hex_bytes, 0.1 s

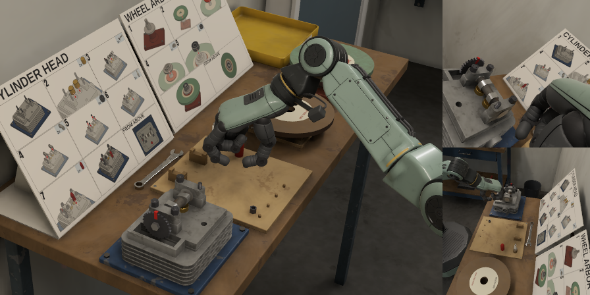R 67 785 1142, -8 100 -1, -100 -8 -1, 10, tips 22 35 129, 24 77 131, 8 52 90, -13 48 79. Camera 918, 3 55 84, 100 -5 0

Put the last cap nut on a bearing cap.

79675E87E8037FD840E98800800800800800800800800800800800800
